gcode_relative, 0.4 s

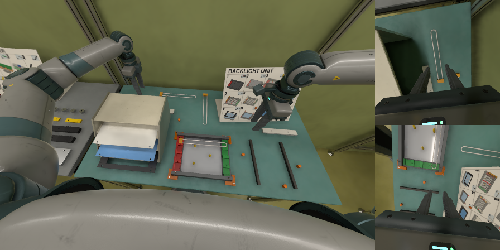R 448 -256 182, 0 1 -100, 100 1 0, 34. L 680 346 117, -1 0 -100, 100 0 -1, 49. Base. Head 6 57. Camera 126 7 636, 53 5 -84, 10 -100 0

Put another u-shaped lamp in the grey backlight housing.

T1 G91 G1 X14.1 Y-85.5 Z44.5 A0.0 B-0.2 C0.0 S38.3
T2 G91 G1 X1.1 Y-0.8 Z-47.3
